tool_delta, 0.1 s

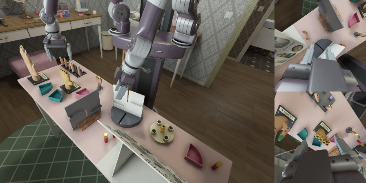R -415 416 730, 0 100 0, 97 0 24, 94. L -46 398 439, -33 94 -3, -13 -1 99, 42. Base. Camera 618, 6 66 75, 100 -9 0

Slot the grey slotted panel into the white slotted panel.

R500500500500500500500 L531497512508501482500 B500500500
